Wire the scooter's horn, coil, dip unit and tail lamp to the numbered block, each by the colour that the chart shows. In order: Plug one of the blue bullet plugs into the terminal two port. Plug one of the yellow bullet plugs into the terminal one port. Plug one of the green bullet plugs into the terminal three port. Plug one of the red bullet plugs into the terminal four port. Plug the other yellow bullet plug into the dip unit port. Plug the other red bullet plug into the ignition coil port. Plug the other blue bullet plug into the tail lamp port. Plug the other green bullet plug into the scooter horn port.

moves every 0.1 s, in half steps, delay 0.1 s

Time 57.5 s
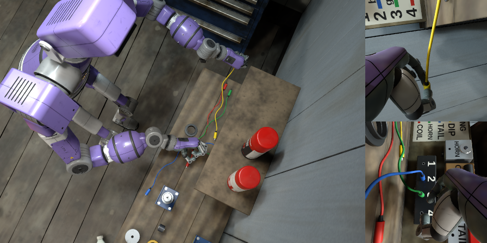C573 R526815302546556432588481544013t517528606i518567608m506544574r490540566e413788300 L581821424565551556435500576002t519467607i521445609m506455562r489457556e475771454

R484508494492536512500
R485510496493534510500e524504542
R485508496493534510500e531498525
R486508493494536511500
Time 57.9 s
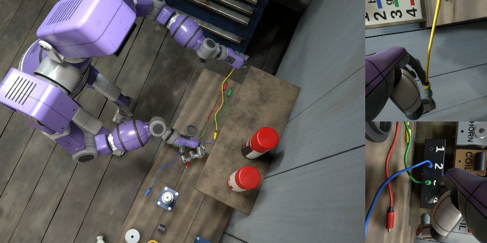C573 R522817301522555420598490520013t517528606i518567608m506544574r490540566e417790308 L581821424565551556435500576002t519467607i521445609m506455562r489457556e474771454

R485508491494534511500
R486508493493532510500
R489506494495530509500
R491504495497522508500
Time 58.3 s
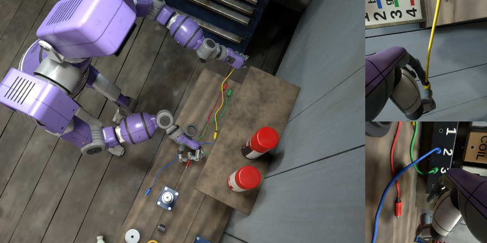C573 R518818299498553415600498496013t517528606i518567608m506544574r490540566e424789317 L581821424565552556435500576002t519467607i521445609m506455562r489457556e474771454

R492502497496514506500
R495502498497508503500
hold
hold
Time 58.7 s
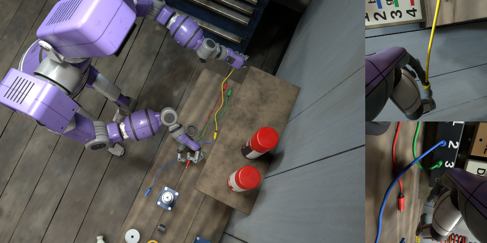C573 R516819298490551415599500489013t517528606i518567608m506544574r490540566e426789319 L581821424565552556435500576002t519467607i521445609m506455562r489457556e474771454

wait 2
R502524499
R502546499500498500500
R502548499
R500540500
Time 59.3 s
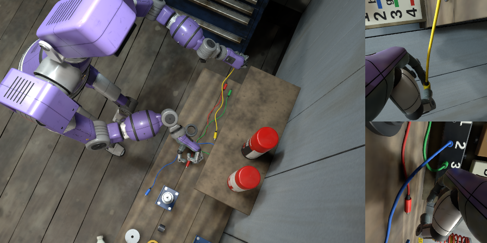C573 R517825298491551415599500489013t517528606i518567608m506544574r490540566e426789320 L581821424565552556435500576002t519467607i521445609m506455562r489457556e474771454

R501534502502498499500
R501528502
R500516500
R500506500
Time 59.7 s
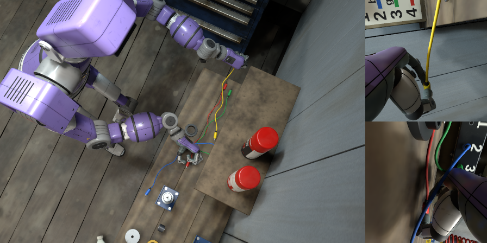C573 R517831298492552415600500490013t516528606i517567607m506544574r490540566e427788320 L581821424565551556435500576002t519467607i521445609m506455562r489457556e474771454

Rt501500500
Rt501502500i500497500
Rt501504500i500495500
hold
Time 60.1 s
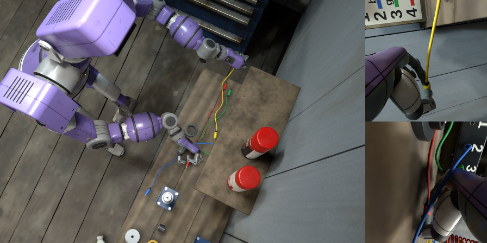C573 R517831298492552415600500490012t516528606i517566608m506544574r490540566e427788320 L581821424565551556435500576002t519467607i521445609m506455562r489457556e474771454

Rt501504500i500495500
Ri501495500
Ri501494500
Rt501502500
